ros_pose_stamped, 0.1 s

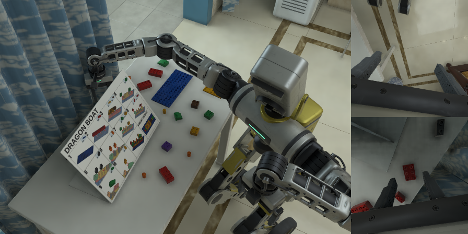R 400 -603 86, 6 12 -99, 92 -39 0, 54. L 320 200 311, 0 0 -100, 0 100 0, 110. Base. Camera 757 417 1274, -36 -50 -79, -81 59 0
right_pose: {position: {x: 0.4005, y: -0.6033, z: 0.0857}, orientation: {x: -0.831, y: -0.552, z: -0.058, w: 0.036}}
right_gripper: {position: 0.0536}
left_pose: {position: {x: 0.3202, y: 0.2000, z: 0.3107}, orientation: {x: 0.001, y: 1.000, z: 0.000, w: 0.000}}
left_gripper: {position: 0.1100}
base: {forward: 0.0000, left: 0.0000, turn_left: 0.000}

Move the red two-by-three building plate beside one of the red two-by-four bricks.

right_pose: {position: {x: 0.3947, y: -0.6056, z: 0.0562}, orientation: {x: -0.834, y: -0.547, z: -0.060, w: 0.037}}
left_pose: {position: {x: 0.3202, y: 0.2000, z: 0.3107}, orientation: {x: 0.001, y: 1.000, z: 0.001, w: 0.000}}
base: {forward: -0.0001, left: 0.0000, turn_left: 0.000}
